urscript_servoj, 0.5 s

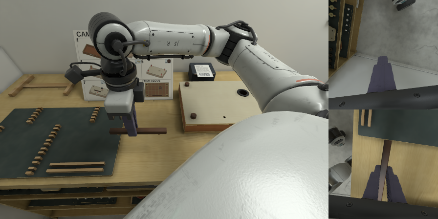R joints 87 43 -76 119 -86 101 27, 381 -155 119, 1 1 -100, 76 -66 0, 15. L joints 90 82 -70 123 101 -107 114, 336 368 160, 0 0 -100, -95 31 0, 0. Torso joints 356. Base. Head -42 46. Camera 130 -54 466, 52 -46 -72, -67 -74 0
servoj([1.5253, 0.7493, -1.3202, 2.0821, -1.5004, 1.7652, 0.4787]) # right
rq_move(226) # right
servoj([1.5754, 1.4336, -1.2227, 2.1415, 1.7668, -1.8651, 1.9978]) # left
rq_move(255) # left
set_torso([0.356])
set_base([0.000, 0.000, 0.0000])
set_head([-0.7334, 0.8031])

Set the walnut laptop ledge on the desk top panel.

servoj([1.4576, 1.2710, -1.2321, 2.2089, -1.4581, 1.7717, 0.0877]) # right
rq_move(255) # right
servoj([1.5758, 1.4331, -1.2227, 2.1427, 1.7657, -1.8662, 1.9990]) # left
set_base([0.000, 0.000, 0.0002])
